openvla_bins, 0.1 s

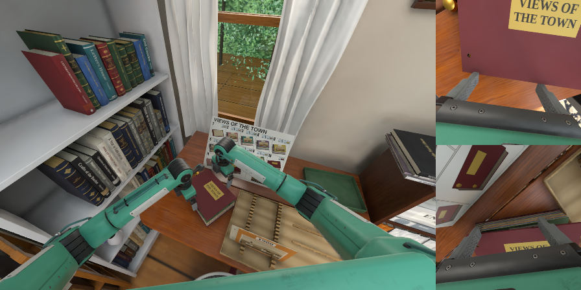R 15 160 817, -6 72 70, 60 58 -55, 110. L -135 238 743, 1 69 72, 57 59 -57, 110. Base. Head -6 45. Camera 775, 2 -70 -71

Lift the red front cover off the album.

145 130 126 128 137 137 255 141 125 131 128 138 137 255 128 128 128 128 128
